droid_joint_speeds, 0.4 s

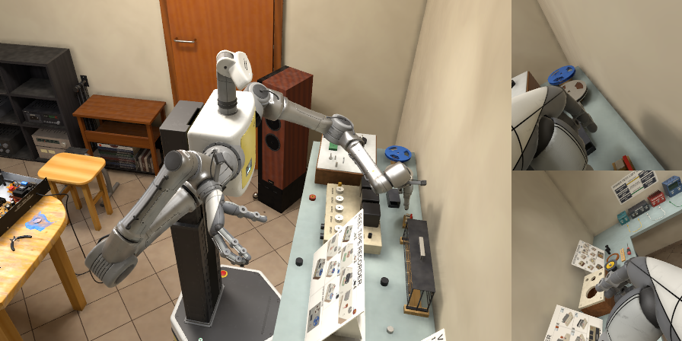R joints -45 66 109 144 -106 105 -49, 258 -533 550, 91 -9 -39, -16 -97 -16, 104, tips 9 -10 133, 25 112 135, 7 113 135, -11 113 131. L joints 59 30 -66 83 32 -108 145, 735 191 128, 25 -3 -97, -13 -99 -1, 50, tips 11 -6 134, 17 -96 136, 6 -47 80, -11 -43 71. Torso joints 792. Base. Camera 420 -1241 1305, -17 77 -61, 98 21 -1

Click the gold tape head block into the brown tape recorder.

[0.00, 0.00, 0.01, 0.00, 0.01, 0.00, 0.00, 0.00, 0.000, 0.000, 0.000, 0.000, 0.000, 0.000, 0.000, 0.000, 0.000, 0.000, 0.000, 0.000, 0.04, -0.20, -0.08, -0.52, 0.13, 0.21, -0.21, 0.49, 0.001, 0.002, -0.001, -0.001, -0.008, -0.001, 0.000, 0.000, 0.000, 0.000, -0.003, 0.001, 0.000, 0.000, 0.000, 0.000]
